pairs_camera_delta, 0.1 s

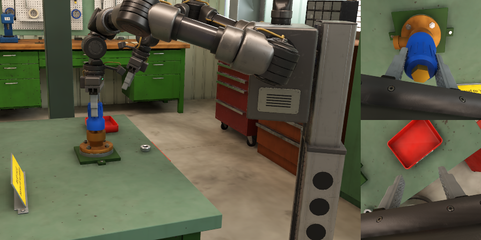R -213 -141 1663, -42 87 26, 6 -26 96, 60. L -277 -30 1363, -3 96 27, 7 27 -96, 46. Base. Camera 499, 3 -96 -27

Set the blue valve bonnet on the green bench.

R: position x=+0 y=+0 z=+0 rotation rx=+0.0 ry=-0.1 rz=+0.0 | L: position x=+0 y=-7 z=-2 rotation rx=+0.0 ry=+0.1 rz=+0.2 grip=-10 | base forward=+0 left=+0 turn_left=+0.0
